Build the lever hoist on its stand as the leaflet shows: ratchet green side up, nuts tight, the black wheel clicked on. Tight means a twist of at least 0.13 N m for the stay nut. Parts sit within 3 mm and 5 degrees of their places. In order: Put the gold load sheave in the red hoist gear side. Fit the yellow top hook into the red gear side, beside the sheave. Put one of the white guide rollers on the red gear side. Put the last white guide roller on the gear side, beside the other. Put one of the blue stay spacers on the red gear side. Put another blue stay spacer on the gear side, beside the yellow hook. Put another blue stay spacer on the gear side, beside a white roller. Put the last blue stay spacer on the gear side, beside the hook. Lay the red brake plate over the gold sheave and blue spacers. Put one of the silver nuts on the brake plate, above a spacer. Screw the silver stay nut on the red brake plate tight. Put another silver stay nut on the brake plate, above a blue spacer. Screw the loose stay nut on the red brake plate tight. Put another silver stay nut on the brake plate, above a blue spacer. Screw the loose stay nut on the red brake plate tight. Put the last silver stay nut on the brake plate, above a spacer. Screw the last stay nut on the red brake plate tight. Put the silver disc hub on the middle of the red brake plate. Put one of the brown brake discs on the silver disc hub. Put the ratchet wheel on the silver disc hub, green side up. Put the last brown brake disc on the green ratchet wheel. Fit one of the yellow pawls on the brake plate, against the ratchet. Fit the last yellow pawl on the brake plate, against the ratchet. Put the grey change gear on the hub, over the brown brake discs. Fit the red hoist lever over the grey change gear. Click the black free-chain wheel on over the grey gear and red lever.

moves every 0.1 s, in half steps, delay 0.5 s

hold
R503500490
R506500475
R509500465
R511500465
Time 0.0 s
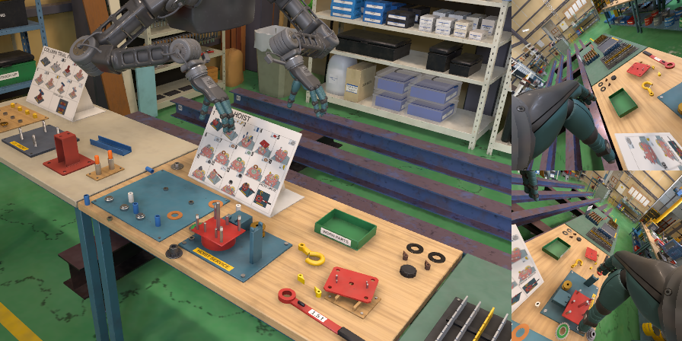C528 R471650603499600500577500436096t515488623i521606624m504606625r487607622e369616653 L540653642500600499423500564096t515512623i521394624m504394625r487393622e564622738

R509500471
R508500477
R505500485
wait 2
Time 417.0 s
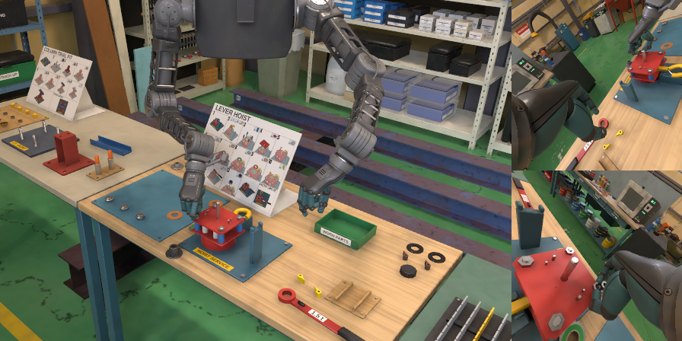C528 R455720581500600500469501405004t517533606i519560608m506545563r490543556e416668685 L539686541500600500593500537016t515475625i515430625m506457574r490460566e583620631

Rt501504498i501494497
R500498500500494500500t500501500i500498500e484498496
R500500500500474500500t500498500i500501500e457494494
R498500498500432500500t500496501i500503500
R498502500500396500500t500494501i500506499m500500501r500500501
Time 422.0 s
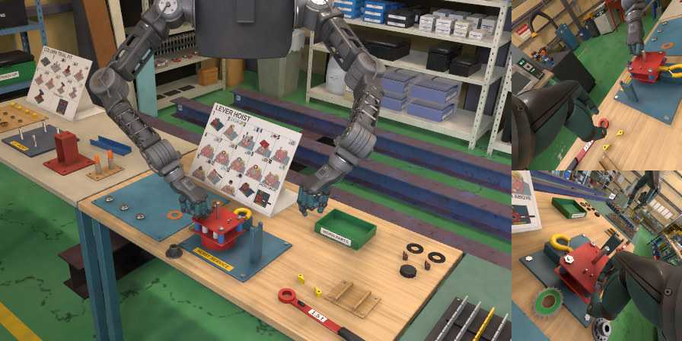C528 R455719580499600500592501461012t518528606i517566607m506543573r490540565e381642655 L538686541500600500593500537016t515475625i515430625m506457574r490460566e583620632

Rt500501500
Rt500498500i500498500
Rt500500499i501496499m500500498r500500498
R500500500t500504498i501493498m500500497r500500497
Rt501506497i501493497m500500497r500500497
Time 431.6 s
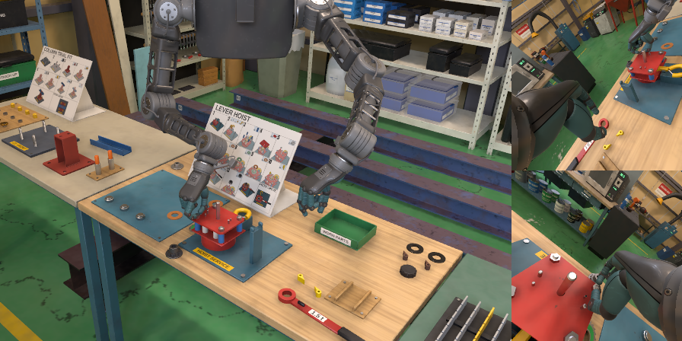C528 R455719581500600500445500416005t519533606i518561609m507545562r489543556e415666676 L538686541500600500593500536016t515475625i515430625m506457574r490460566e583620632

R500498498502404498500i500500499m500499507r501499505
R500498498500412498500t499499500m500500506r501499506
R500498496500418498500m499500505r500499505
R500500498500420498500
R502498496500422498500i500499500m500500502
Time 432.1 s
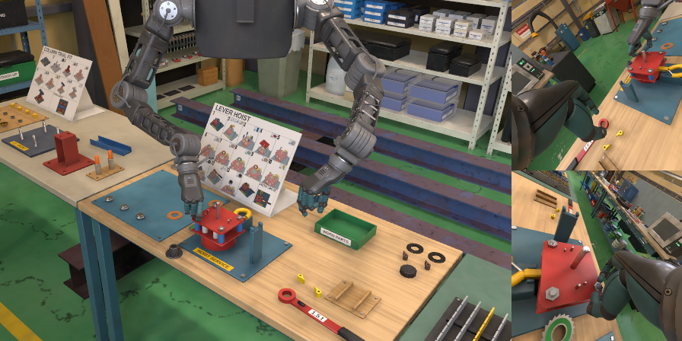C528 R455720581499600500531500405012t518528606i517567609m507544563r489542556e389656671 L538686541500600500593500537016t515475625i515430625m506457574r490460566e583620632

R504498498500426498500t500502500i500498500r500500501
R504496498502444498500t500505500i500495500e525492463
R504498500502466498500
R500500500500488500500i501495500
R500502500500504500500i501495500
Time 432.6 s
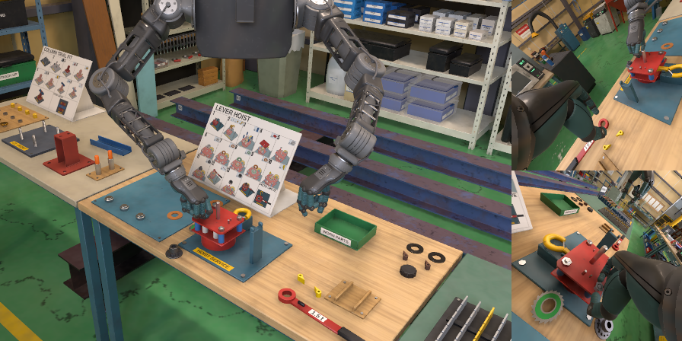C528 R455720580499600500588501452013t517527606i517567608m506543573r490540565e381642655 L538686541500600500593500537016t515475625i515430625m506457574r490460566e583620632

R498500500500530500500t500501500i500500499
R496500500500558500500t500499500i500498499e473504535
R496502502500574500500t501502498i501495497m500500498r500500498
R498500502500578500500t501505497i501491496m500500497r500500497
R496500502500576500500m500500497
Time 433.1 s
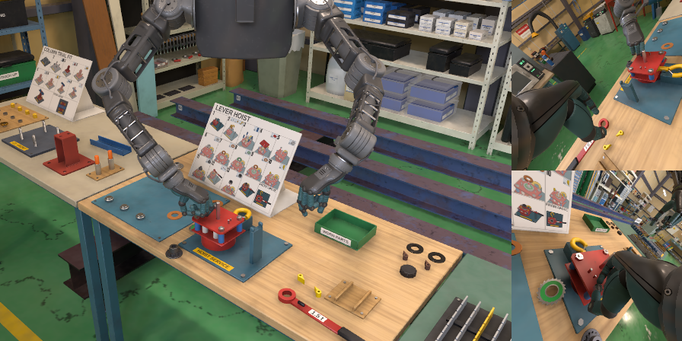C528 R456719580500600500600500491006t517532606i518562608m507543574r490540566e385640648 L538686541500600500593500537016t515475625i515430625m506457574r490460566e583620632

R496500502500576500500t501506498i502490496m500500497r500500497
R498500502500578500500t500505498m500500497r500500497
R498500502500588500500m500500497
R496502502500600500500m500500497r500501497
R496502504500612500500m500500497
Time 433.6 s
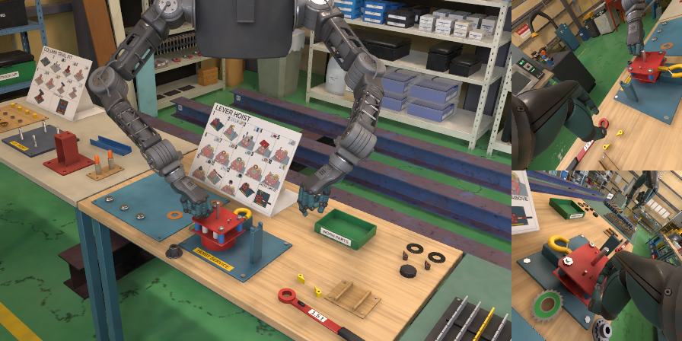C528 R456720580500600500585500447005t518532605i518562608m507543572r490540564e380641655 L539686541500600500593500537016t515475625i515430625m506457574r490460566e583620632

R496500504500620502500m500500497r500501497
R498500504500610502500
R498500504500590502500m500501498r500501498
R498502502500560502500
R498502502500536502500t500504498i501492495m500501499r500501499
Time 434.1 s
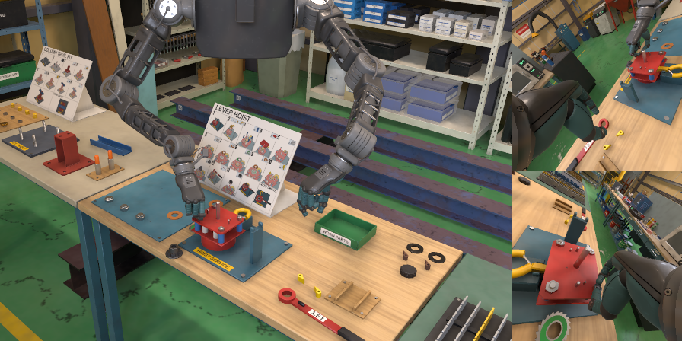C528 R456719580501600500529500404004t518533605i519561609m507543567r490540560e387653668 L538686541500600500593500537016t515475625i515430625m506457574r490460566e583620632

R498502502500512502500t500502499i500496498e510502495
R498502502500494502500t500499500i500501500m500499501r500499501
R498502500500456500500t500497501i500503500
R498504500500412500500t500495501i500505500
R498502500500382500500t500496500i500504500e374452486
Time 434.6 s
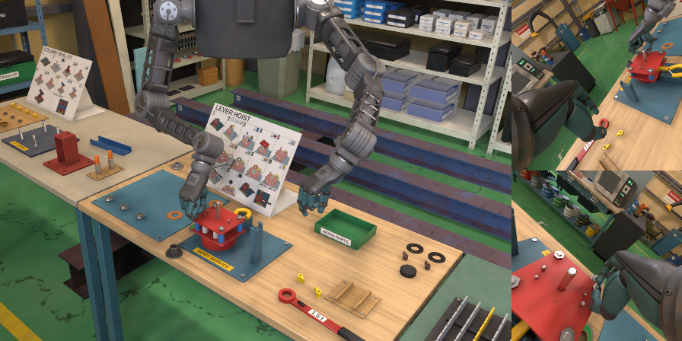C528 R455719581501600500449500414004t518533605i519561609m507544563r490542556e412665675 L539686541500600500593500537016t515475625i515430625m506457574r490460566e583620631

R500498500500374500500i500504500
R502496498500382498500m500500502r500500502
R502498498500394498500t499500500i499501499m500500504r500499503
R500500498500404498500i499499499m500500506r500499505
R500500498500414498500m500500506r500499506
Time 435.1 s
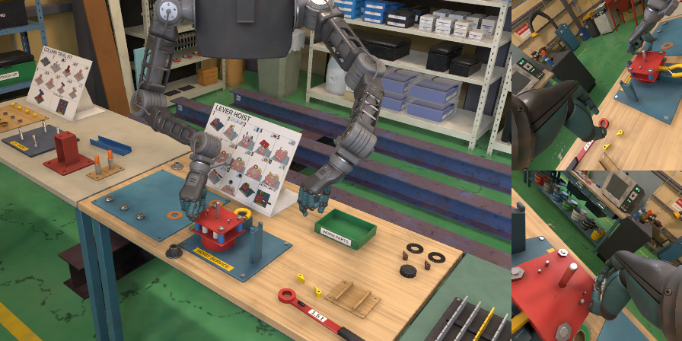C528 R455720581500600500470500405009t518530606i518564609m507543564r490541557e405663675 L539686541500600500593500537016t515475625i515430625m506457574r490460566e583620632

R500498498500420498500m500500505
R502498498502422498500r500500503
R502498496500422498500m500500502
R504498498500426498500t500502501r500500501
R504498500500444498500t500504501
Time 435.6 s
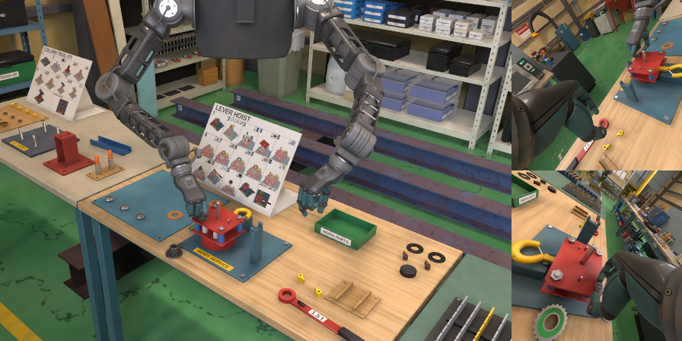C528 R456720580499600500561501421012t518528606i518567608m507543568r490540560e381647662 L538686541500600500593500537016t515475625i515430625m506457574r490460566e584620632

R504498500500466498500
R500500500500484500500t500503500
R500500500
hold
Rt500497499i500499499
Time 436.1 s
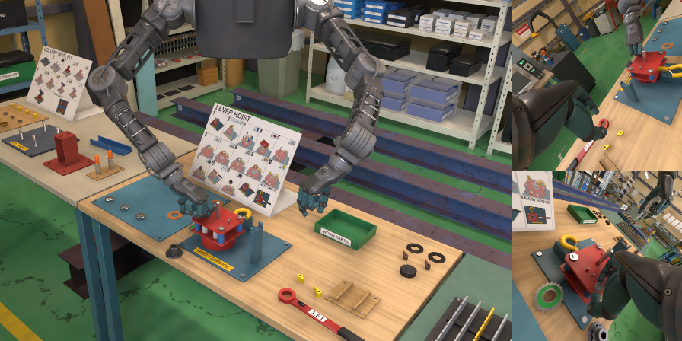C528 R455720580500600500597500476012t517528606i517567608m507543574r490540565e382639650 L538686541500600500593500537016t515475625i515430625m506457574r490460566e584620632

Rt500500499i500496499m500500499r500500499
Rt501504498i501494498m500500497r500500497
R500500500500508500500t501507497i501493497m500500497
R498500500500536500500t500501501i500496501m500500502r500500502e477492514
R498502502502568500500t500499500i500499500m500500503r500500502e467500535
R498500502502584500500t500502499i500497499m500501500r500501500e478526560
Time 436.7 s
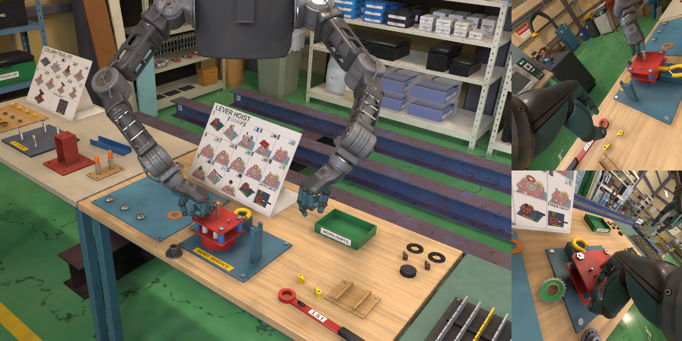C528 R456720580500600500600500492008t517532606i517566608m507543574r490540566e385639647 L538686541500600500593500537016t515475625i515430625m506457574r490460566e583620632

R500502502500586498500t500505497i501494496m500500497r500500497e502556580
R498500502500586500500t501505498r500500497e518562581
R498500502500588500500t501506498i502492497m500500497r500500497
R498500500500592500500m500500497r500500497
R498500502498600500500i501492497m500500497
